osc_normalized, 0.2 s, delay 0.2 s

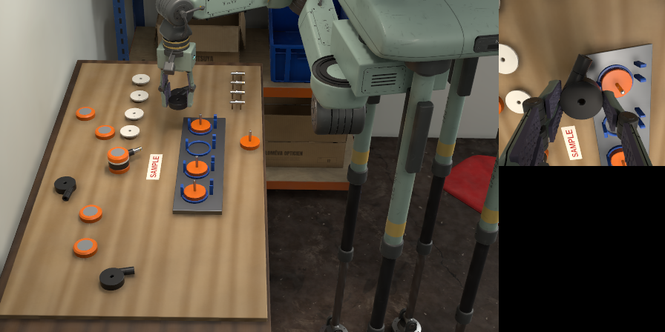R 562 -238 910, 0 0 -100, -93 36 0, 47. Base. Camera 718 1360 1932, -17 -77 -61, -98 19 2

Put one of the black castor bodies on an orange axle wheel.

[-0.075, 0.031, -0.001, 0.011, 0.005, -0.430, 0.28, 0.000, 0.000, 0.000]
